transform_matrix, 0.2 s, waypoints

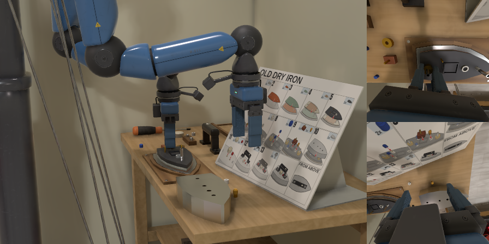R 420 -300 943, 0 0 -100, 0 -100 0, 94. L 316 46 853, 0 0 -100, -17 -99 0, 22. Base. Camera -77 -1615 1296, 25 94 -22, 97 -26 -3
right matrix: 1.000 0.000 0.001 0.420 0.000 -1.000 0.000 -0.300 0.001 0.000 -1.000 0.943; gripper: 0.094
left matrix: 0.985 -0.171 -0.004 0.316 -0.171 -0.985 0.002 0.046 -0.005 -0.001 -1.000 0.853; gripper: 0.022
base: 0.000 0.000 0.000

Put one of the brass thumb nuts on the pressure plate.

right matrix: 1.000 0.000 0.000 0.421 0.000 -1.000 0.000 -0.300 0.000 0.000 -1.000 0.942
left matrix: 0.937 -0.348 -0.004 0.318 -0.348 -0.937 0.003 0.045 -0.005 -0.001 -1.000 0.850; gripper: 0.033
